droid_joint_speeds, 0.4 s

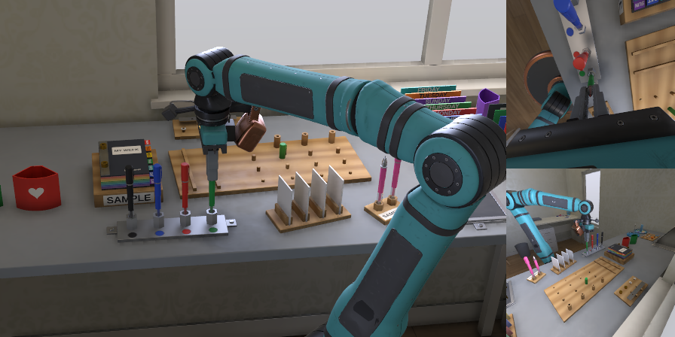R joints -56 -24 123 0 82 128, 250 286 134, -2 -1 -100, 95 32 -2, 10. Camera -1189 -23 1047, 84 13 -52, 17 -98 3

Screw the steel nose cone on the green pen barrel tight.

[0.00, 0.00, 0.00, 0.00, 0.00, 1.22, 0.77]
